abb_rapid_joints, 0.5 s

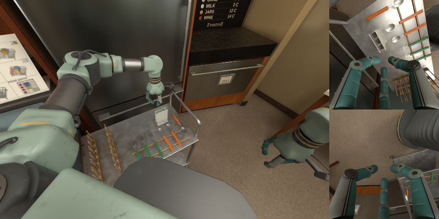R joints 79 61 -82 124 -132 111 116, 402 -290 440, 0 0 -100, -1 100 0, 34, tips 0 -25 146, 22 12 146, -21 12 147. L joints 91 35 -107 76 121 -89 117, 583 255 391, -1 0 -100, -63 -78 1, 22, tips 0 19 147, 16 -9 147, -17 -10 147. Torso joints 359. Base. Head 20 48. Camera 100 26 917, 63 23 -74, 34 -94 0
T_ROB_R: MoveAbsJ [79.2,61.0,-82.1,123.6,-131.7,111.3,115.6], vmax, fine, tool0;
T_ROB_R: g_MoveTo 33.7;
T_ROB_R: Set_thumb [0.0,-25.2,146.4];
T_ROB_R: Set_index [21.6,12.4,146.4];
T_ROB_R: Set_middle [-21.3,12.1,146.9];
T_ROB_L: MoveAbsJ [90.6,35.4,-106.6,75.7,121.0,-88.7,116.5], vmax, fine, tool0;
T_ROB_L: g_MoveTo 22.2;
T_ROB_L: Set_thumb [0.0,19.2,147.0];
T_ROB_L: Set_index [16.5,-9.3,146.9];
T_ROB_L: Set_middle [-16.6,-9.7,146.6];
Set_torso [358.8];
Set_base [0.0,0.0,0.0];
Set_head [20.0,47.9];

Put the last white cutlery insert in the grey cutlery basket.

T_ROB_R: MoveAbsJ [79.1,61.1,-82.0,123.7,-131.6,111.2,115.7], vmax, fine, tool0;
T_ROB_R: g_MoveTo 34.2;
T_ROB_R: Set_index [21.7,12.7,147.0];
T_ROB_R: Set_middle [-21.7,12.2,147.0];
T_ROB_L: MoveAbsJ [83.1,27.8,-104.4,63.1,117.0,-84.5,107.7], vmax, fine, tool0;
T_ROB_L: g_MoveTo 22.4;
T_ROB_L: Set_thumb [0.0,18.9,147.1];
T_ROB_L: Set_index [16.6,-9.2,146.9];
T_ROB_L: Set_middle [-16.2,-9.6,147.1];
Set_base [-0.1,0.1,0.0];
